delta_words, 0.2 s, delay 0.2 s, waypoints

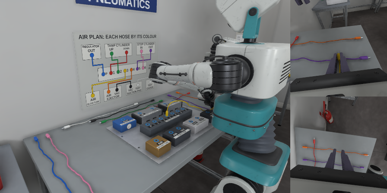R 485 290 1272, 0 100 0, 68 0 -74, 22. L 444 441 1064, 48 66 58, 76 2 -65, 13. Base. Camera 462, 0 33 94, 100 -1 0

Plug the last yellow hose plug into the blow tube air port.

R right 0 L left 54 up 39 near 46 tipnear 9 ccw 4 tipleft 7 close 12 B499500500
